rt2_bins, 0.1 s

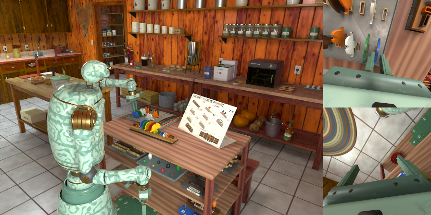R 372 -295 617, 0 0 -100, 0 100 0, 110. L 372 493 900, 11 -12 -99, -74 -67 0, 16. Base. Camera 307 -1350 1569, 15 93 -34, 99 -15 0

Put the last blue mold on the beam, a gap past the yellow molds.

0 128 128 128 128 128 128 0 128 128 121 128 128 128 218 128 128 128
